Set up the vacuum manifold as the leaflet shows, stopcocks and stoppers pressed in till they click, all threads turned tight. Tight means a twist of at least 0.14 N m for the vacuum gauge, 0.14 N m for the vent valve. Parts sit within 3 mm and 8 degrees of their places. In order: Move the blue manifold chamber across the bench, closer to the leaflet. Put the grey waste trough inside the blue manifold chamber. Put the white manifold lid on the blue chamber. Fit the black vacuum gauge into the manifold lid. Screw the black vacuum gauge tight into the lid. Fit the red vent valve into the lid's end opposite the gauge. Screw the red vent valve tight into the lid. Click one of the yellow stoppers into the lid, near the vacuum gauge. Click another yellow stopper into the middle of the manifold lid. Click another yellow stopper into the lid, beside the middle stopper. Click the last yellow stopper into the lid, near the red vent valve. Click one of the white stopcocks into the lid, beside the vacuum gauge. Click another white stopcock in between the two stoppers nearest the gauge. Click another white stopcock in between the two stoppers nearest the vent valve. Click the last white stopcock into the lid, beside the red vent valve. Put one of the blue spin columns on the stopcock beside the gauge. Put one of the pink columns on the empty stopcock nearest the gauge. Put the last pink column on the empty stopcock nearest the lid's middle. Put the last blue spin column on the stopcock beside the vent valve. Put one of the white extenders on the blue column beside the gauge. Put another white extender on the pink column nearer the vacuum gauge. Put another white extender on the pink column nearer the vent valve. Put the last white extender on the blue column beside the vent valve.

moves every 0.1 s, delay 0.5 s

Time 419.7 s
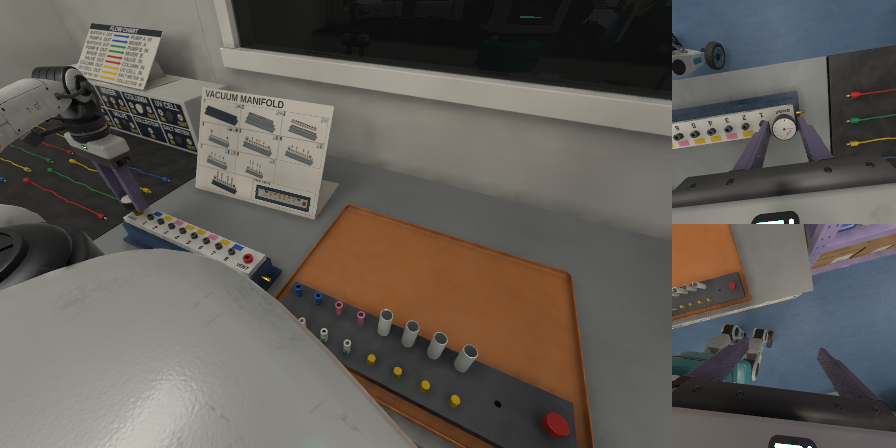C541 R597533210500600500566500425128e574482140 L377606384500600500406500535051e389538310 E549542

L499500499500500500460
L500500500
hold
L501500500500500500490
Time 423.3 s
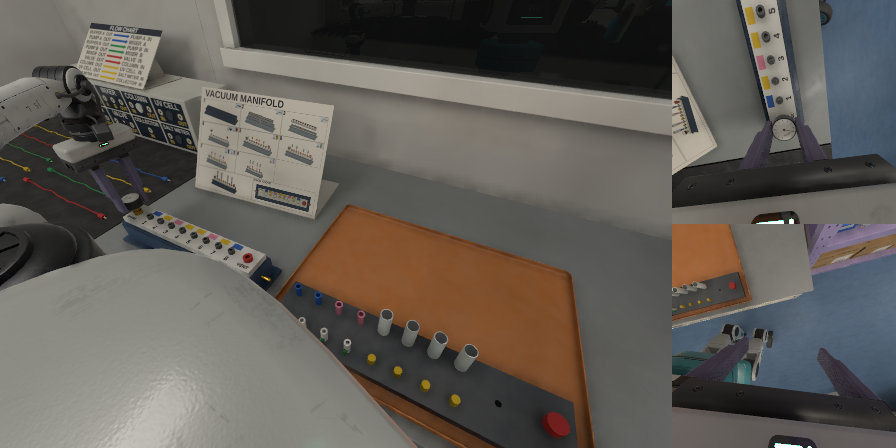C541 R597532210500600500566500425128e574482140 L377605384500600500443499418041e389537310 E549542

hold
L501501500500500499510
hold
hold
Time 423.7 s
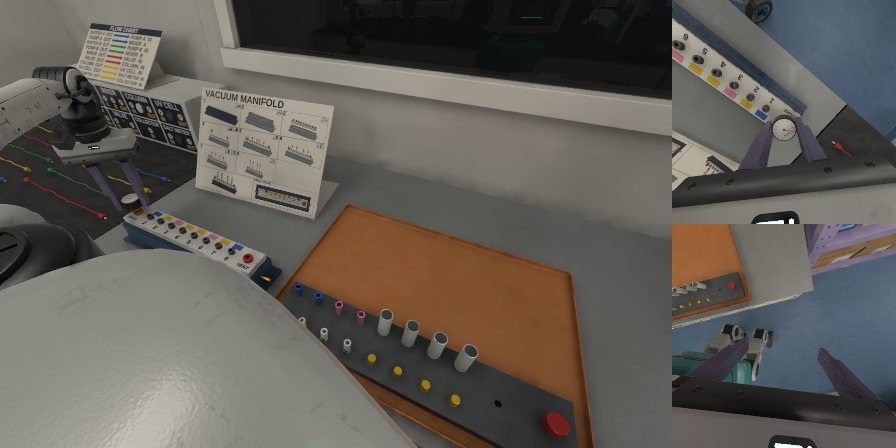C541 R597533210500600500566500425128e574482140 L377606384500600500405500468041e389537310 E549542

hold
L500500500500491500500
L500499500500470500500
L500500500500452500500e501501501
L500500500500446500500
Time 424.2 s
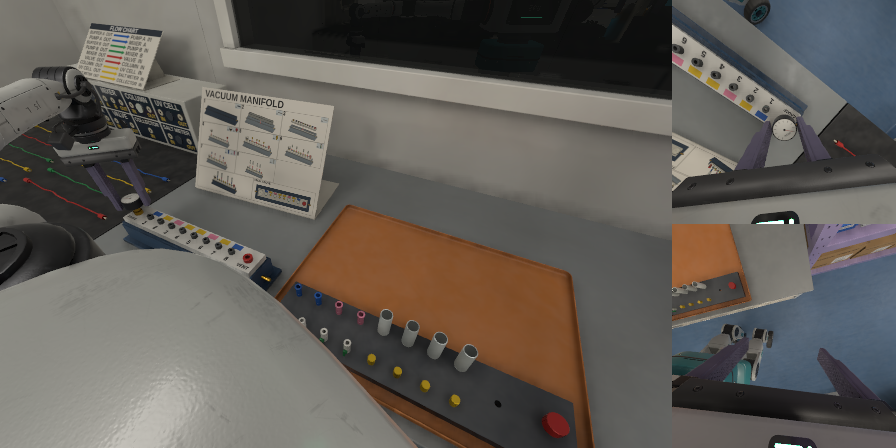C541 R597533210500600500566500425128e573482140 L377606384500600500405500469051e389537310 E549542

L500500500500445500500
L500500500500445500500e501500500
L500500501500445500500
L500500500500444500500e500501499
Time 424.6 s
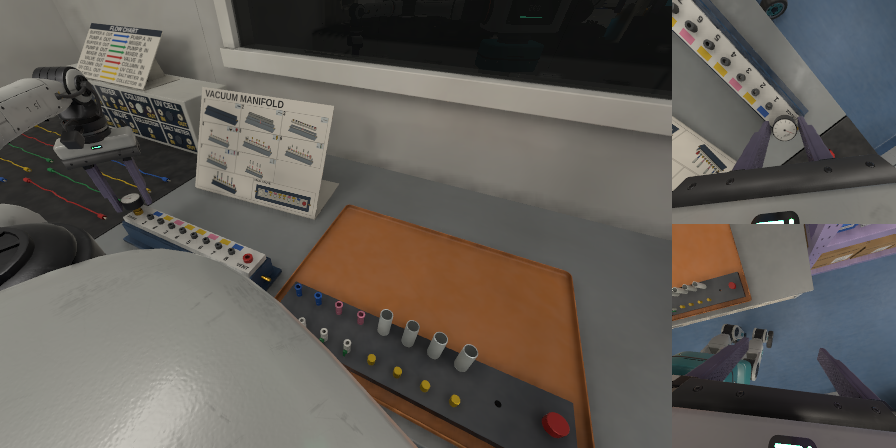C541 R597533210500600500566500425128e573482140 L377606384500600500418500442051e389537310 E549542

L500500500500444500500
L500500500501445500500e500502499
L500500500501445500500
L500500500500445500500
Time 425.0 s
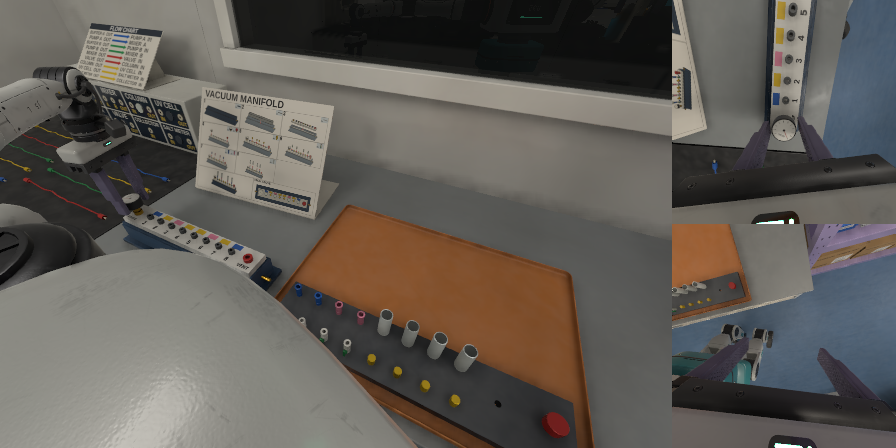C541 R597533210500600500566500425128e573482140 L377606384500600500487500401051e389537310 E549542

Re500499500 L500500500500445500500e501501501
L500500500500445500500
L500500500500445500500
Re500499500 L499500500500445500500e500502500
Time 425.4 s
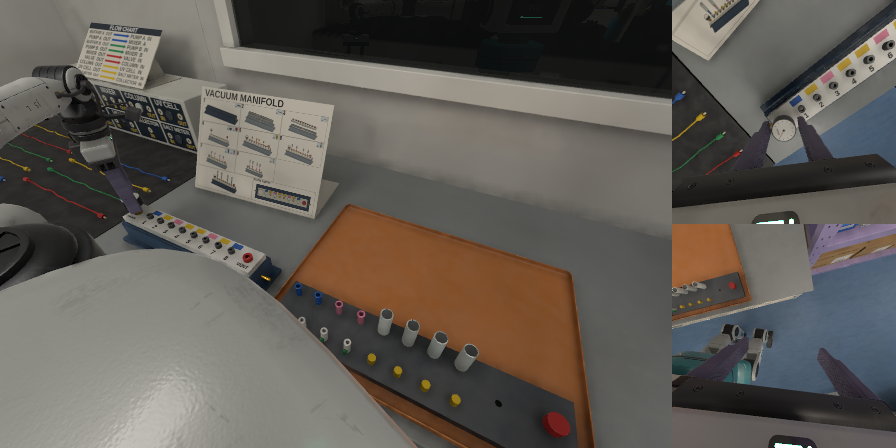C541 R597532210500600500566500425128e573482140 L377605384500600500565500424051e389537310 E549542

L500500500500445500500
L500500500500444500500
L500500500500444500500e500500499
L501500500500445500500
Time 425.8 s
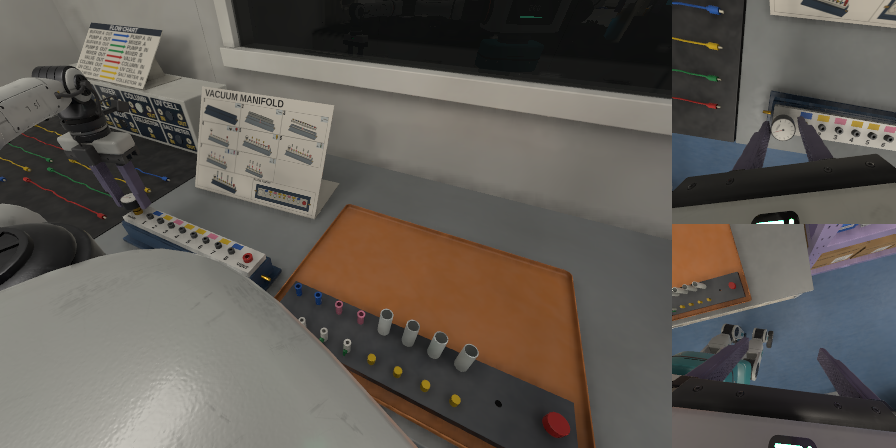C541 R597532210500600500566500425128e573482140 L377605384500600500600500497051e389537310 E549542

L500500500500445500500e500501499
L500500500500445500500
L500500500500445500500e501502500
L500500500500445500500
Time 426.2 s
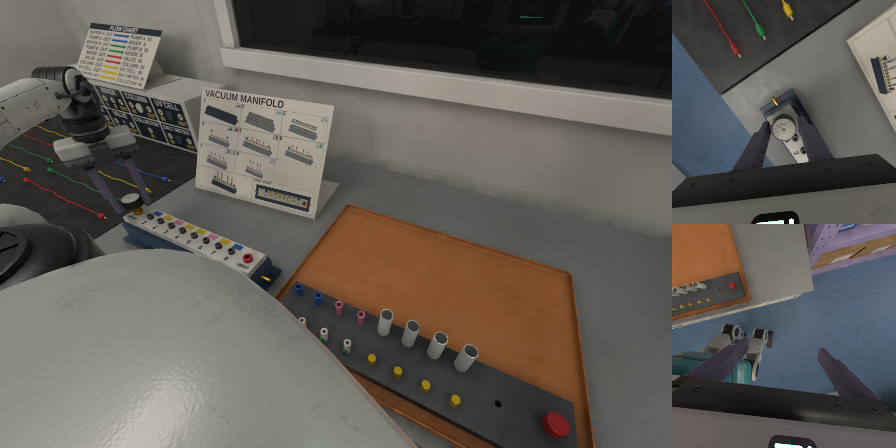C541 R597532210500600500566500425128e573482140 L377606384500600500569500572051e389537310 E549542

L500500500500445500500
L499500499499445500500e501500501
L500500500500444500500
L500500500500444500500e500501499
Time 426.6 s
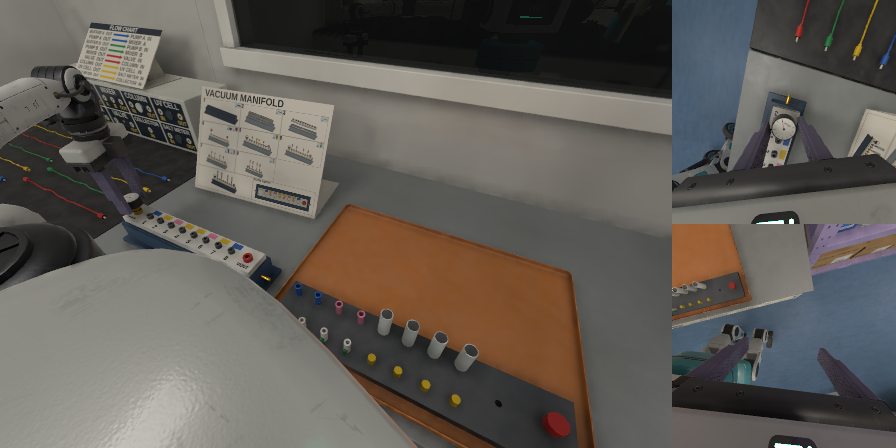C541 R597532210500600500566500425128e573482140 L377605384500600500494500600051e389537310 E549542

L500500500500454500500
L500500500500475500500
hold
hold
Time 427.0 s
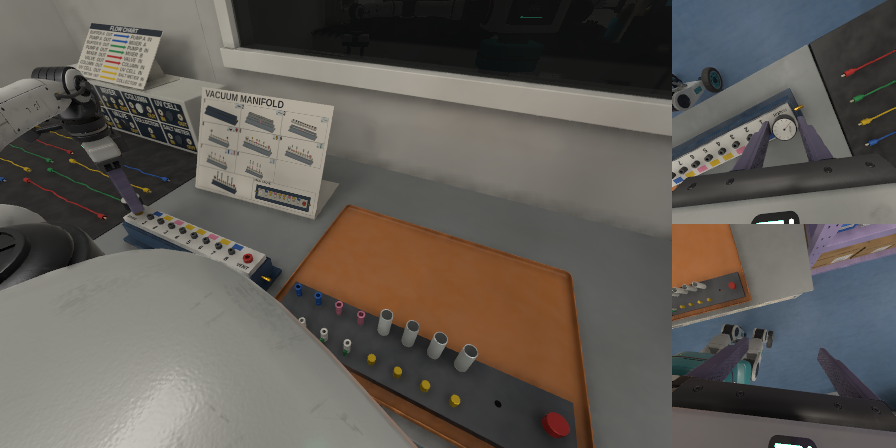C541 R597533210500600500566500425128e573482140 L377606384500600500422500563051e389538310 E549542

L500500500500500500460
L500500500500500500460
L500500500500500500460
hold
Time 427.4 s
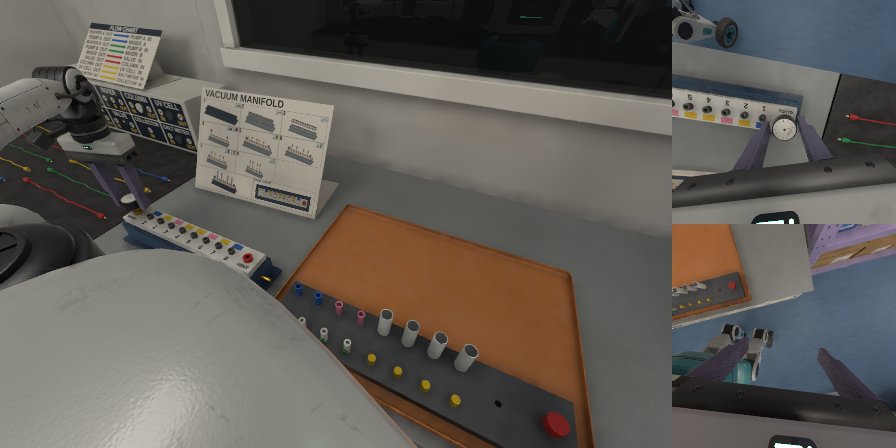C541 R597532210500600500566500425128e573482140 L377605384500600500401500514051e389537310 E549542

L501500500500500500490
L501500500500500499490
L501500500500509500490
L501500500500530500500e500501501
L501500500500548500500
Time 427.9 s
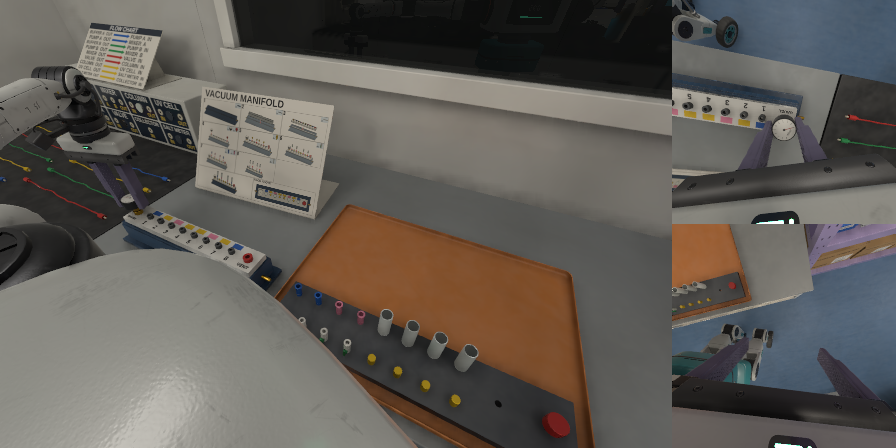C541 R597532210500600500566500425128e573482140 L377605384500600500401500513041e389537310 E549542

L501500500500555500500e501502501
L501500500499556500500
L501500500499556500500
L501500499500556500500e500502501
L501500499500556500500
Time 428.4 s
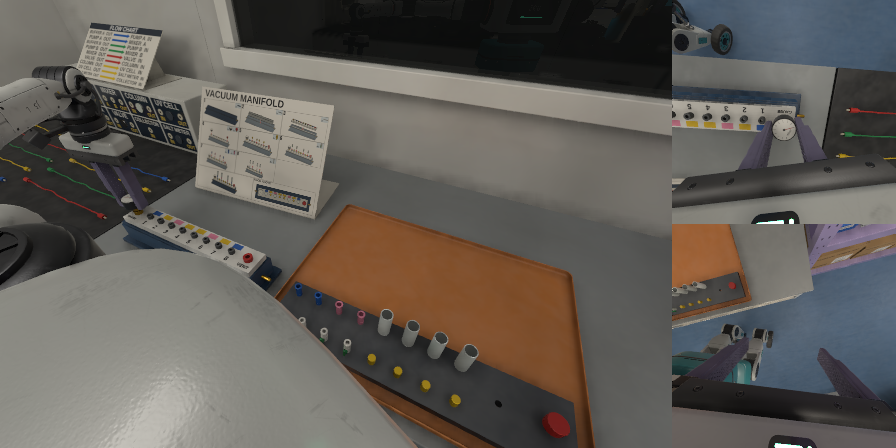C541 R597532210500600500566500425128e573482140 L377605384500600500405500532040e389537310 E549542

L501500499499556500500
L501500499499556500500
L501500499500556500500e500501500
L501500499500556500500
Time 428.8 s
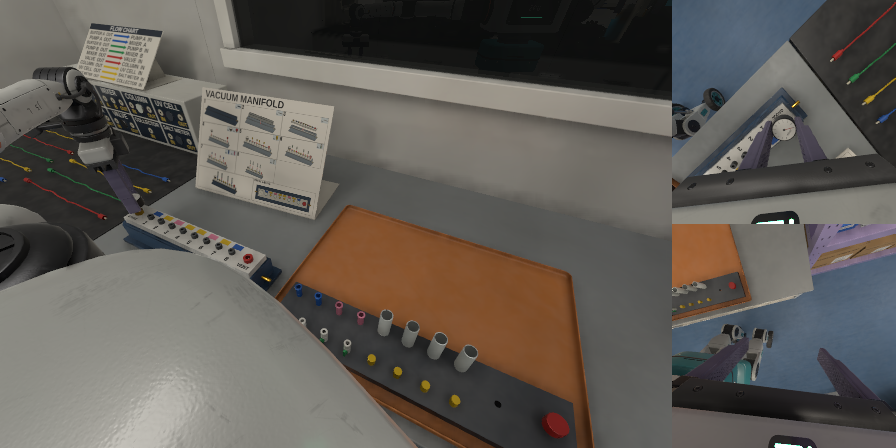C541 R597533210500600500566500425128e573482140 L377606384500600500460500591040e389538310 E549542

L501500499500556501500
L501500499500556501500e500502501
L501500499500555500500
L501500500500555500500
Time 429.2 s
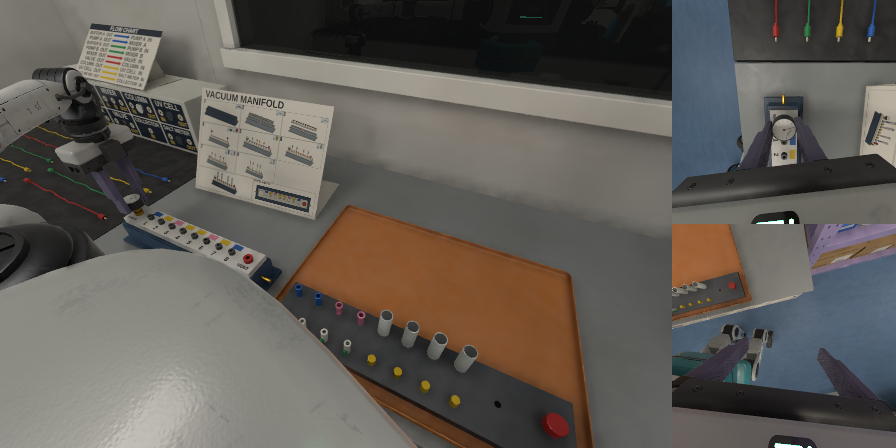C541 R597533210500600500566500425128e573482140 L377606384500600500541500591040e389538310 E549542

L501500500500556501500
L501500500500556500500e501503499
L501500500500556500500
L501500500500556500500
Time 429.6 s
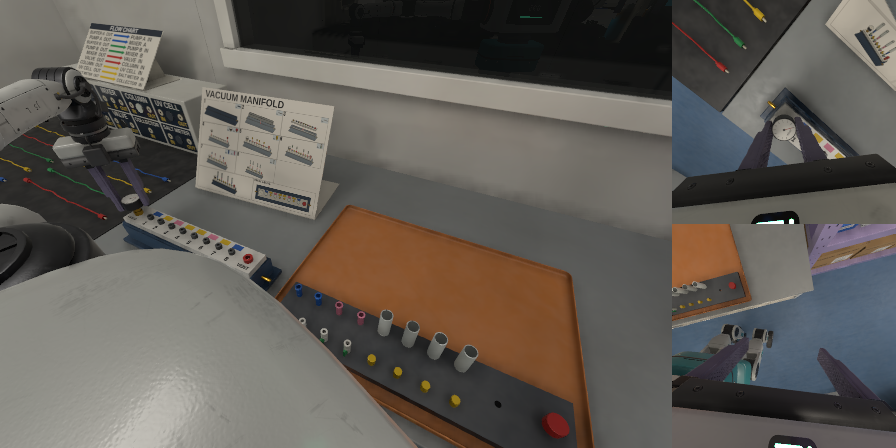C541 R597533210500600500566500425128e573482140 L377606384500600500595500531040e389538310 E549542

L501500499500555500500
L500501500500555500500e500500499
L500501500500556500500
L500501500500556500500e499501499
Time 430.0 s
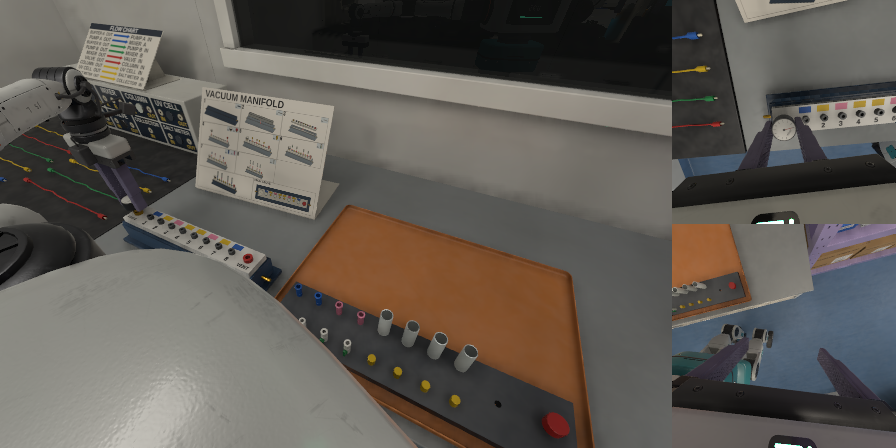C541 R597533210500600500566500425128e573482140 L377606384500600500587500451040e389538310 E549542

L501501500500555500500
Re500499500 L501501500500555500500e499502499
L500501500500555500500
L500501500500555500500
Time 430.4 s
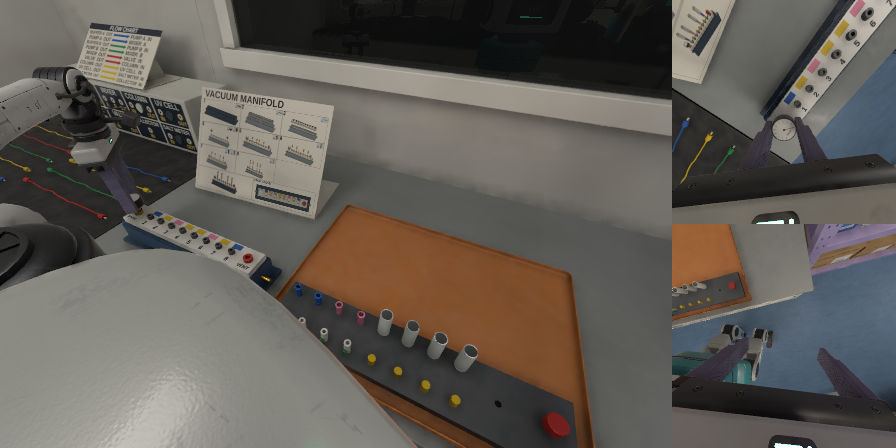C541 R597532210500600500566500425128e573482140 L377606384500600499522499402040e389537310 E549542

L501501500500547500500
Re500499500 L501501500500526500500e500503500
hold
hold
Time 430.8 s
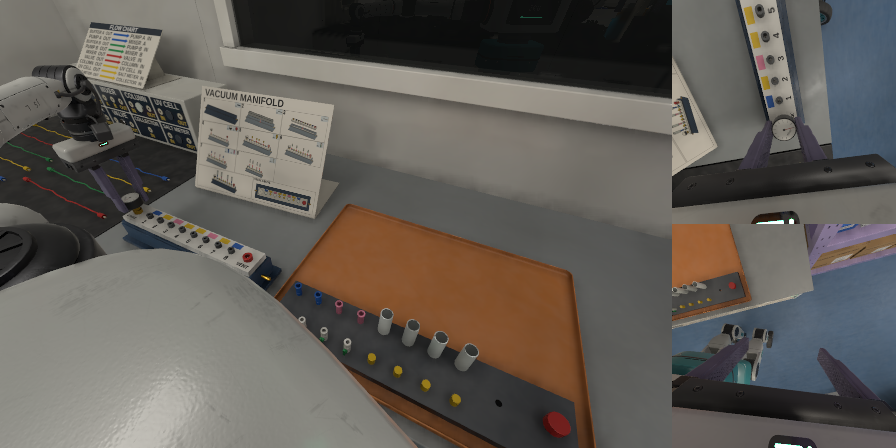C541 R597532210500600500566500425128e573481140 L377605384500600500442500418040e389537310 E549542

hold
L500500500500500500500
hold
hold
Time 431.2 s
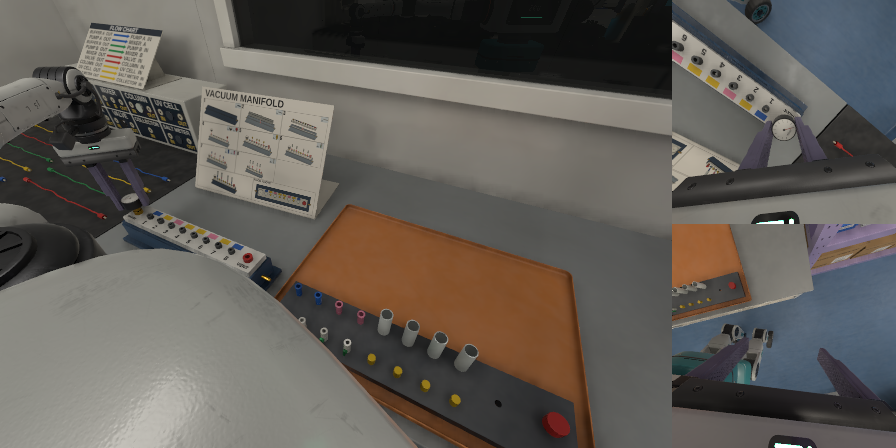C541 R597532210500600500566500425128e573482140 L377606384500600500405500468040e389537310 E549542

hold
L500500500500500500510
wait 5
L500500500500494500500
L500500500500474500500
L501500500500455500500
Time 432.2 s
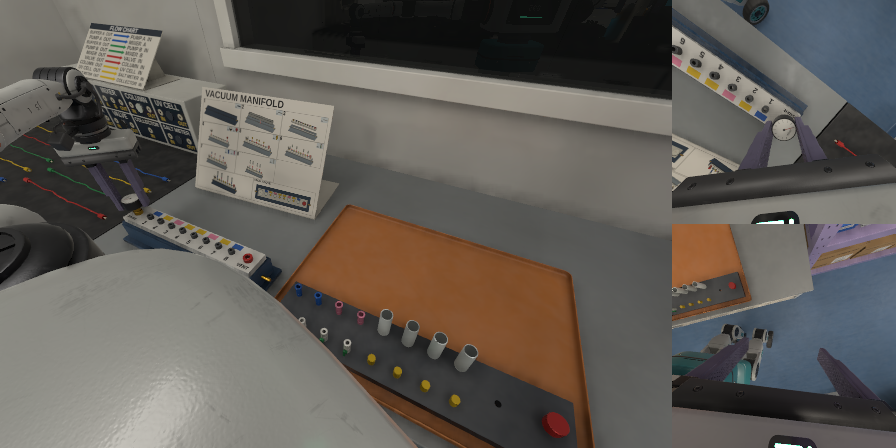C541 R597532210500600500566500425128e573482140 L377606384500600500405500470040e389538310 E549542

L501501500500446500500e501500500
L500500500500444500500
L500500500501444500500e500503500
L500500500501445500500
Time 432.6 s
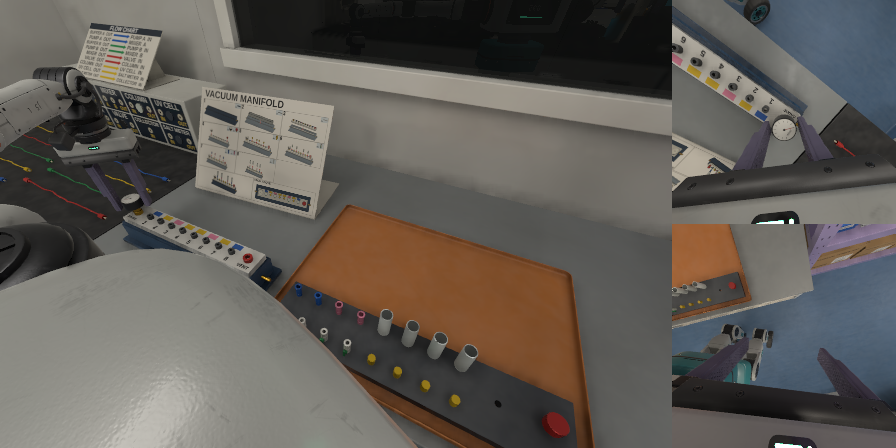C541 R597532210500600500566500425128e573482140 L377606384500600500406500466050e389538310 E549542

L500500500500445500500
L499500500500445500500
L500500501501445500500e500501499
L500500500501445500500
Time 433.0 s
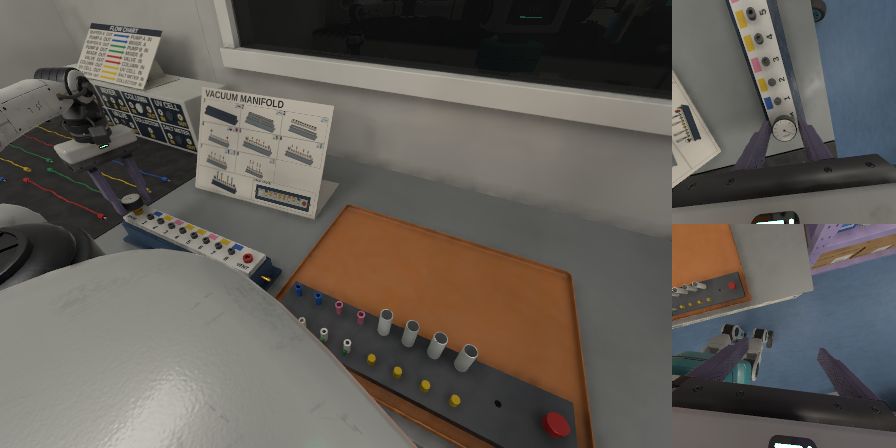C541 R597532210500600500566500425128e573482140 L377606384500600499454499411050e389537310 E549542

L500500500500445499500e501503499
L500500500500444499500
L501500500500444500500
L500500500500445501500e500500498
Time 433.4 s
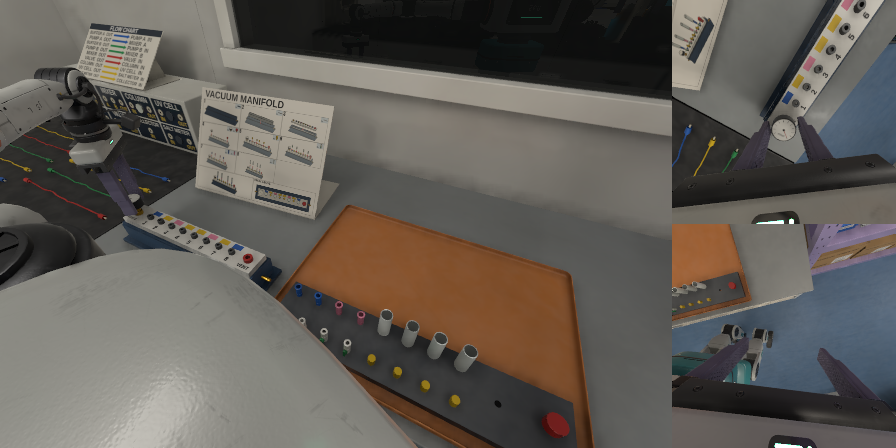C541 R597533210500600500566500425128e573482140 L377606384500600499534500406050e389537310 E549542

L500500500500445500500
L500500500500445500500
Re500499500 L500500500500445500500e500502500
L500500500500445500500
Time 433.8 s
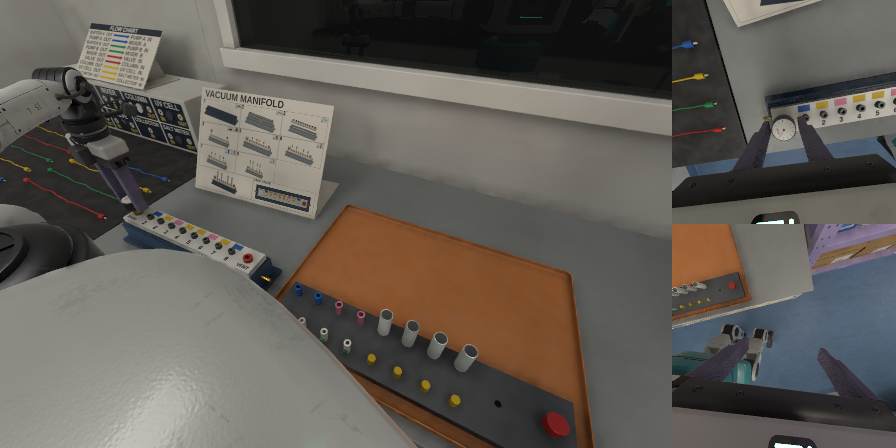C541 R597532210500600500566500425128e573482140 L377606384501600500593499463050e389538310 E549542

L500500500500444500500
L500500500500445500500e500500499
L501500500500445500500
L500500500500445500500e500501499
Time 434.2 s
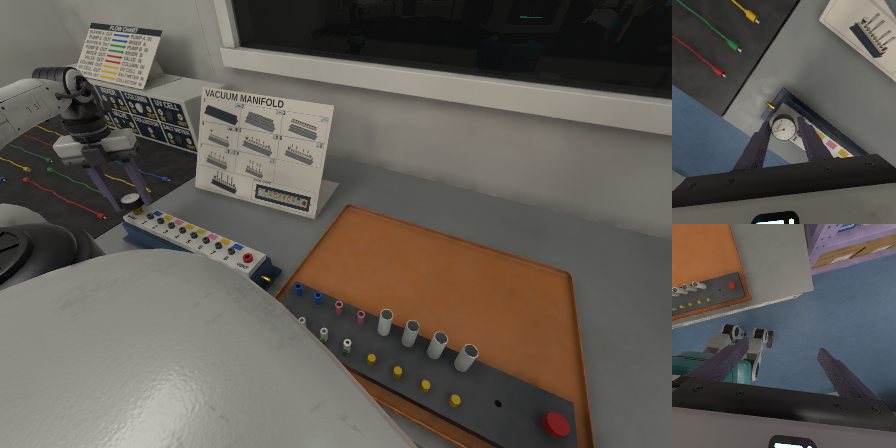C541 R597532210500600500566500425128e573482140 L377606384500600500590500543050e389537310 E549542

L500500500500445500500
L500500500500444500500e501502501
L500500500500444500500
L500500500500445500500
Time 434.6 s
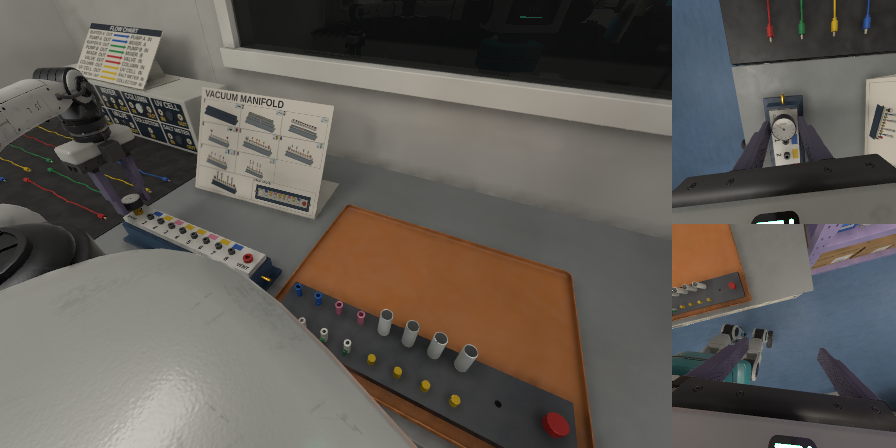C541 R597533210500600500566500425128e573482140 L377606384500600500529500596050e389538310 E549542

L500500499500445500500e500502501
L500500500500450500500
L500500500500470500500
L500500500500490500500
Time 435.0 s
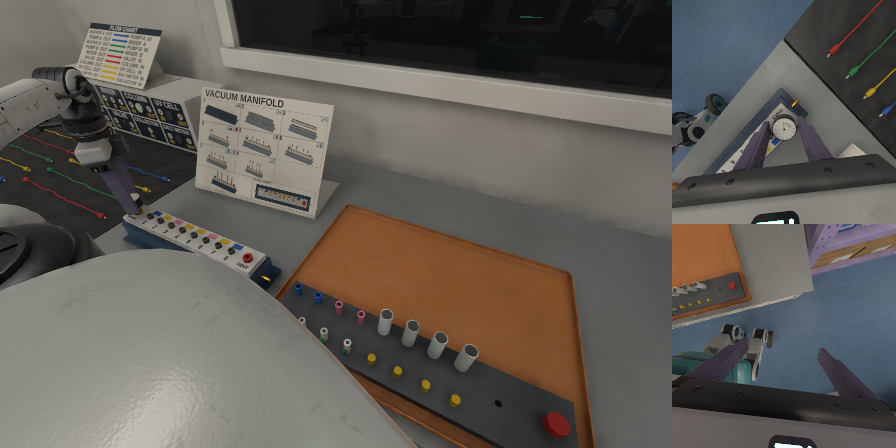C541 R597532210500600500566500425128e573481140 L377606384500600500448500585050e389538310 E549542

hold
L500500500500500500493
hold
hold
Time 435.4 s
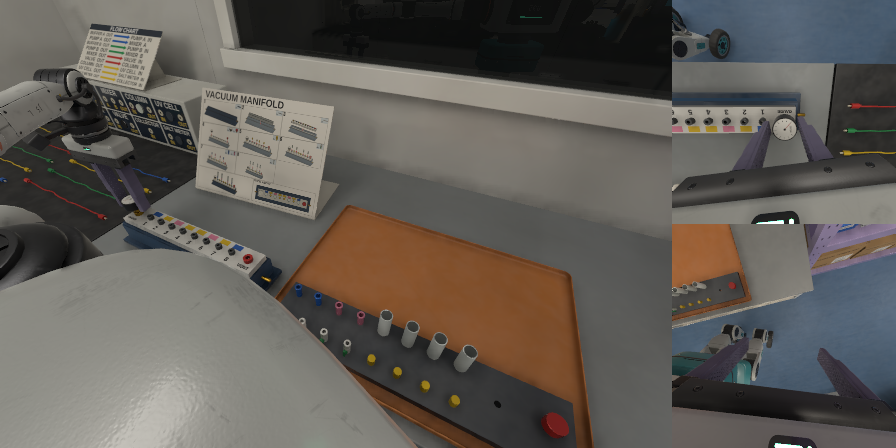C541 R597533210500600500566500425128e573482140 L377606384500600500402500522050e389539310 E549542

hold
L500500500500500500493
hold
hold
hold
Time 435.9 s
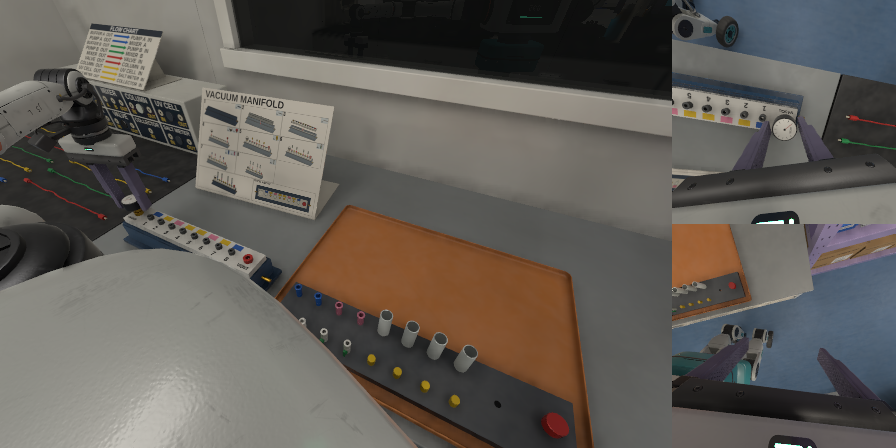C541 R597533210500600500566500425128e573482140 L377606384500600500401500513050e389538310 E549542

L501500500500506499493
L501500500499525499504
L501500500499544500500
L501500500500552500500e500503501
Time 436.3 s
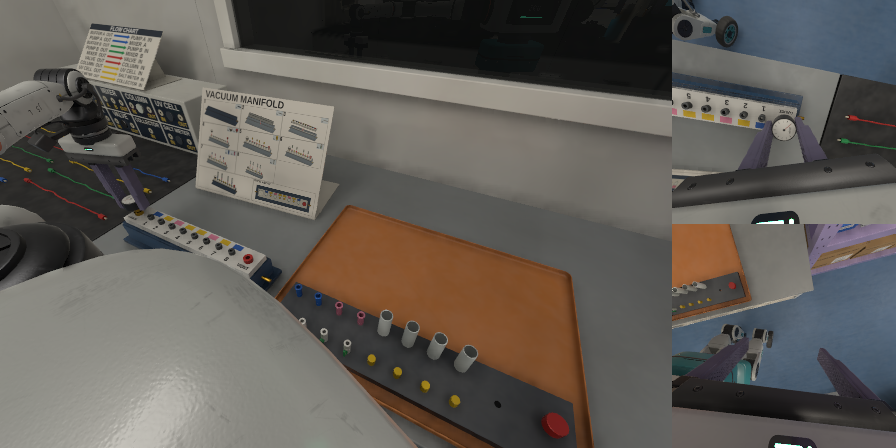C541 R597533210500600500566500425128e573482140 L377606384499600500401499513041e389538310 E549542

L501500499500554499500
L501500499499554500500
L501500499499554500500
L501500499499554500500e501500500
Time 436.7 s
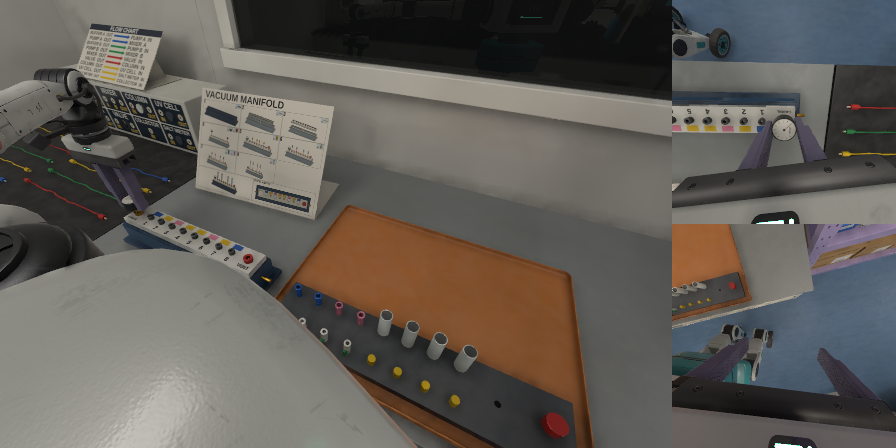C541 R597533210500600500566500425128e573482140 L377606384499600500407500537040e389538310 E549542

L501500499499554500500
L501500499499554500500
L501500499500554500500e501502501
L501501499500553500500
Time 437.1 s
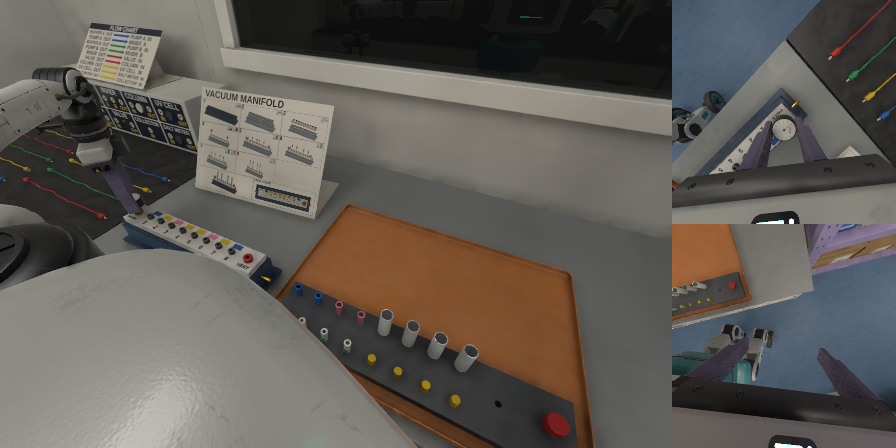C541 R597532210500600500566500425128e573482140 L377606384500600500463500593041e389538310 E549542

L501500499500553501500
L501501499500554501500e499500500
L501501499499554500500
L501501499499554500500
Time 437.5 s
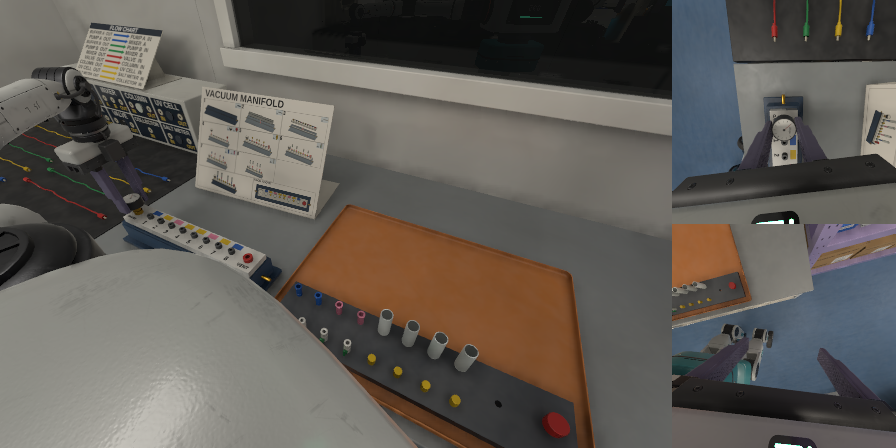C541 R597532210500600500566500425128e573482140 L377606384500600500542500591041e389537310 E549542

Re500499500 L501501499500554501500e500501500
L501501499500554501500
L501501499500554500500
L501501499500554500500e501501500
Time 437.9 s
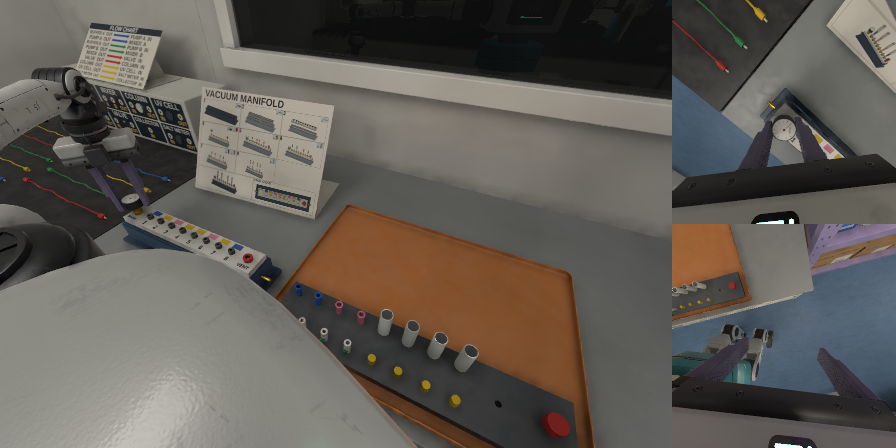C541 R597532210500600500566500425128e573481140 L377606384500600500594500533041e389537310 E549542

L501501499500554501500
L501501500500554500500
L500501500500552500500e501501500
L500501500500544500500
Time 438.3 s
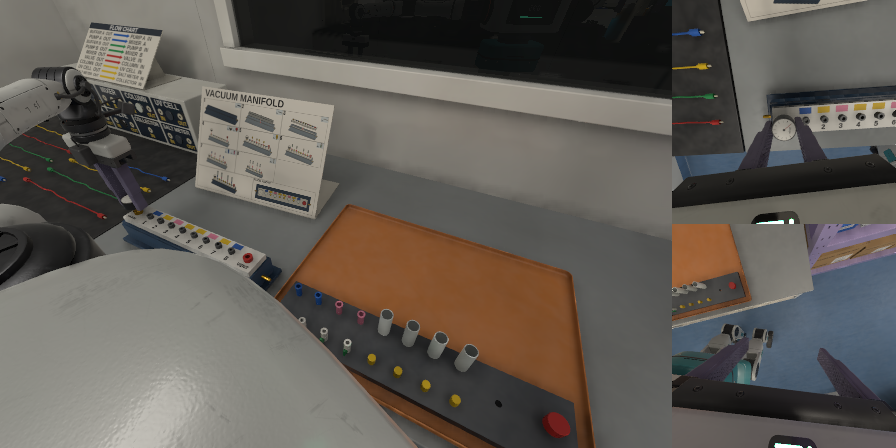C541 R597532210500600500566500425128e573481140 L377606384500600500589500454041e389537310 E549542

L500501500500535500500
L500501500500527500500
L500500500500521500500
L500500500500516500500
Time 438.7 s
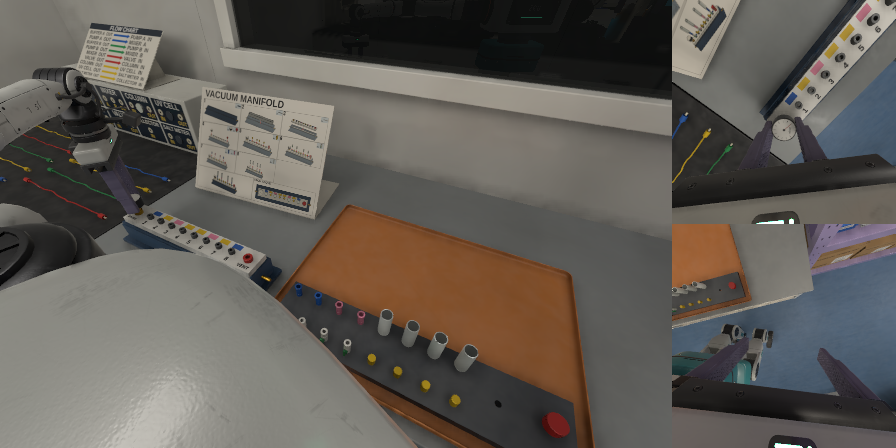C541 R597533210500600500566500425128e573482140 L377606384500600500528500404041e389537310 E549542

L500500500500513500500e500502499
L500500499500513500500
L501500499500513500500
L501500499500509500500
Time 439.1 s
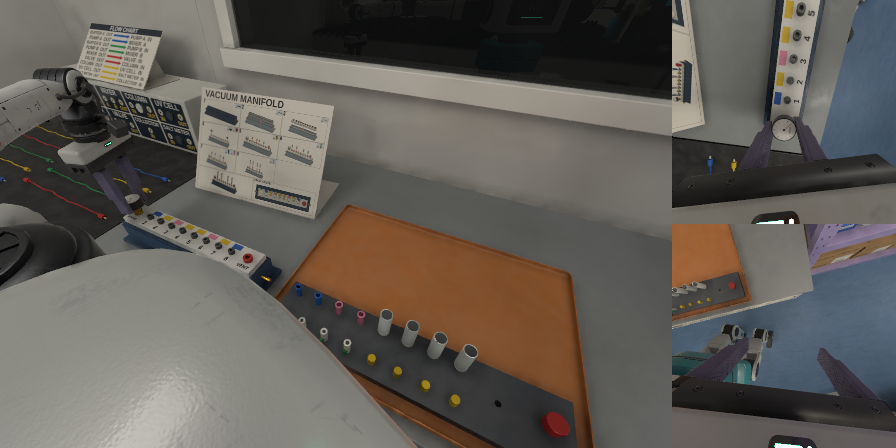C541 R597533210500600500566500425128e573482140 L377606384500600500480500402041e389537310 E549542

L500500499500505500504
hold
hold
hold
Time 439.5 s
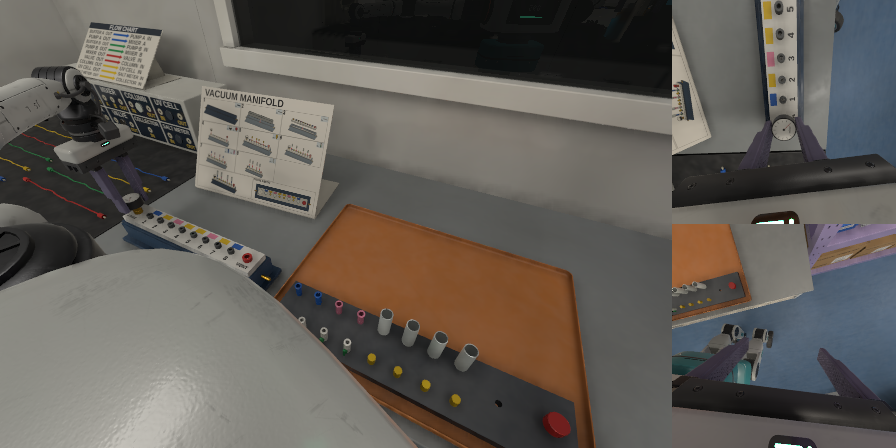C541 R597532210500600500566500425128e573481140 L377606384500600500464500407042e389537310 E549542

hold
L500500500500502500511
hold
L500500500
hold
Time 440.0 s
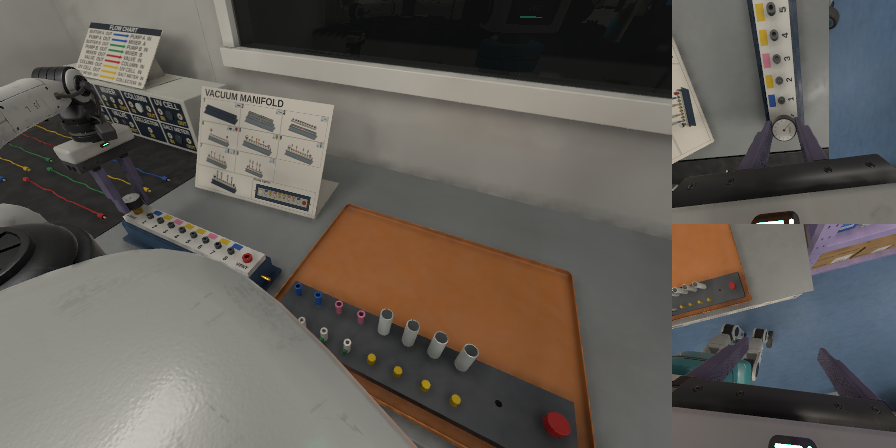C541 R597532210500600500566500425128e573481140 L377606384500600500459500409041e389537310 E549542

hold
hold
hold
hold
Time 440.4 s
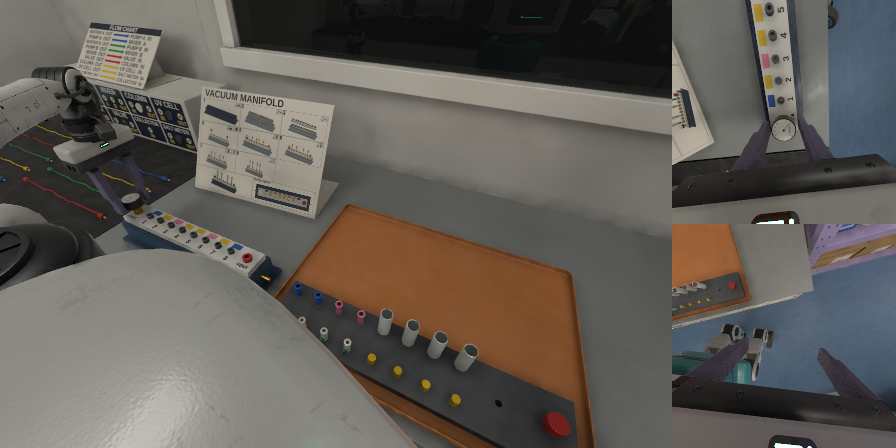C541 R597532210500600500566500425128e573481140 L377606384500600500458500409052e389537310 E549542

L499500500
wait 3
E489500
E465500
E437500
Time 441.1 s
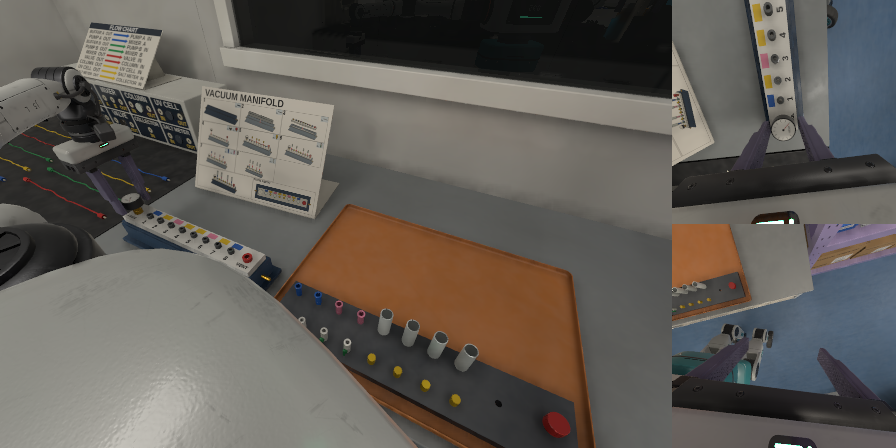C541 R597532210500600500566500425128e573481140 L377606384500600500458500409052e389537310 E549542

E420500
E426500
E451500
hold
hold
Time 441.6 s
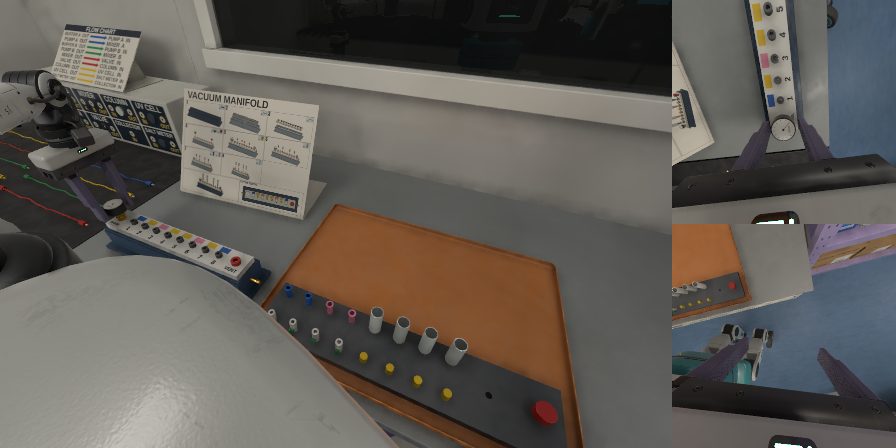C541 R598532217500600500572500431128e580481146 L365606374500600500465500406052e383537301 E544542

hold
hold
hold
hold
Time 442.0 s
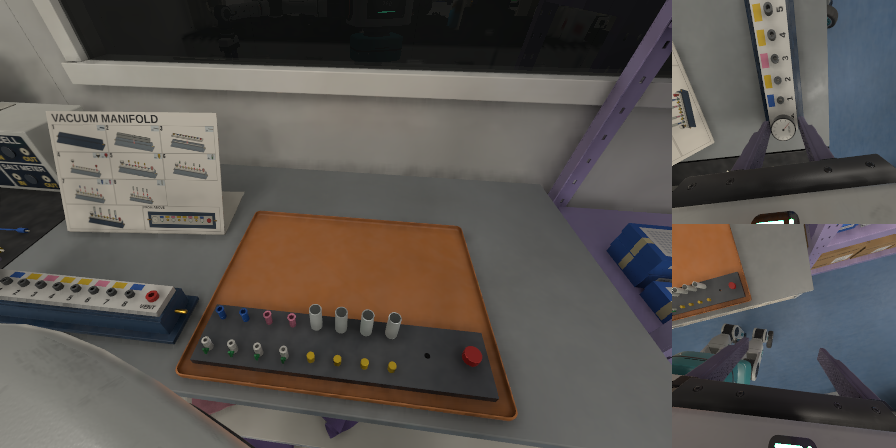C541 R598532246500600500589500454128e600481172 L330606330500600500493500400052e368537265 E528542

L500489500
L502477500
L511468499500499500500e499496494
L523467499499497500500e499499491
L536477499499491500500
L546490499500485500492
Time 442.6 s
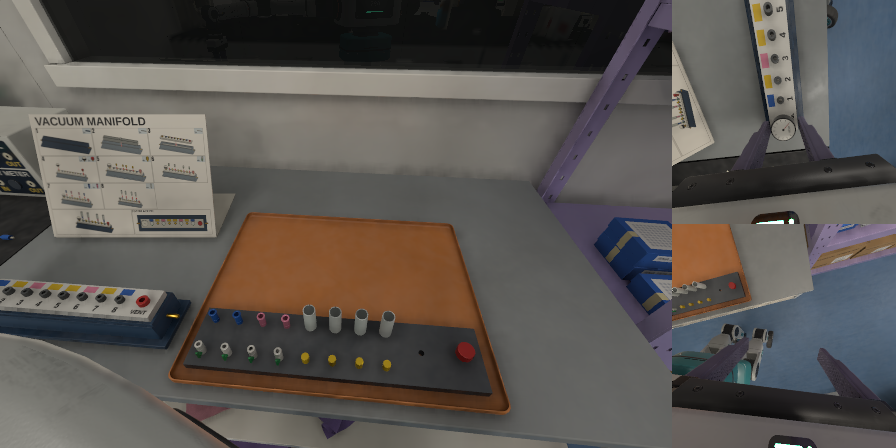C541 R597532247500600500590500455128e601481174 L328606327500600500495500400052e367537263 E527542

L552498499500484500500
L556502499500484499500e498503488
L557504498500485498500e500505493
L557504498499485498500e500503497
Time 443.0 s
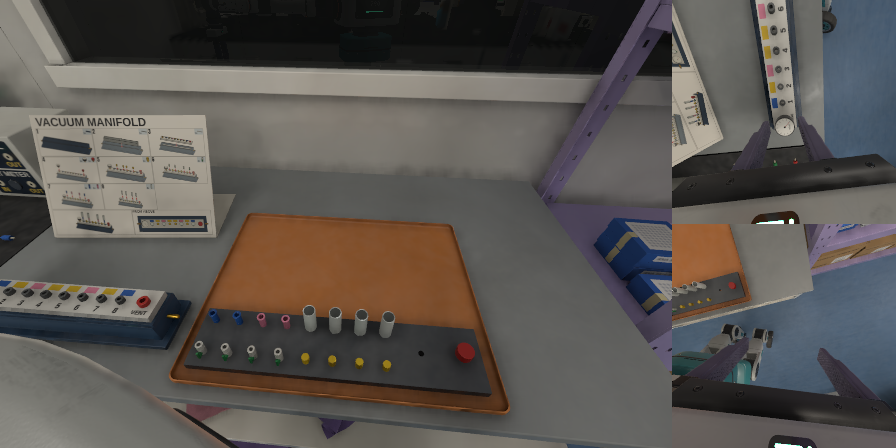C541 R597533247500600500590500455128e601481174 L333594327500600500497500400052e367536260 E527542

L557504499499485499500e501501502
L557504499500485499500e500500505
L557503499500485498500e500501508
L557503499500485498500e501501515
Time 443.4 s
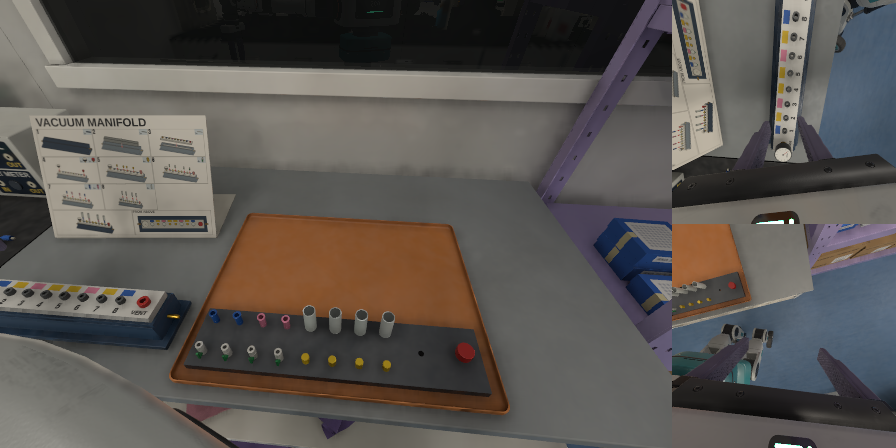C541 R597533247500600500590500455128e601481174 L354591327499600500519501402044e366536253 E527542

L558504499500485498500e503501520
L557504499499486499500e502500524
L556503499499486499500e504499529
L556504498500485499500
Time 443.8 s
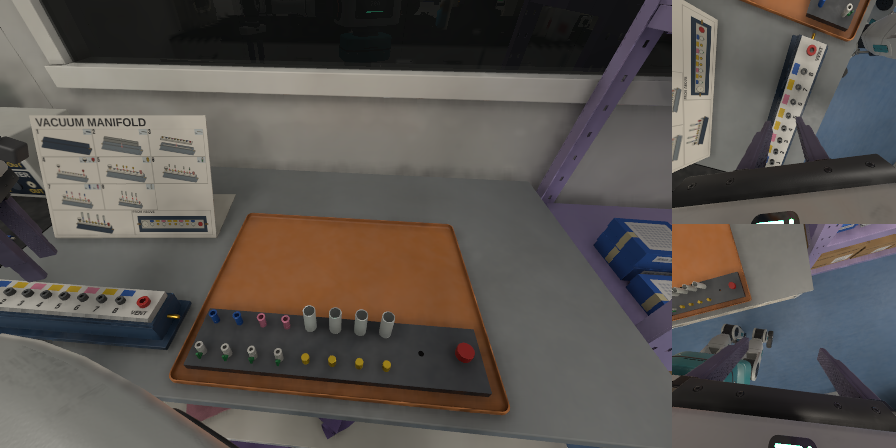C541 R597533247500600500590500455128e601481174 L379593326498600500540501408044e366537253 E527542

L557503498500485499500
L556503499500485499500
L556503498500485499500
L556503496500485499500
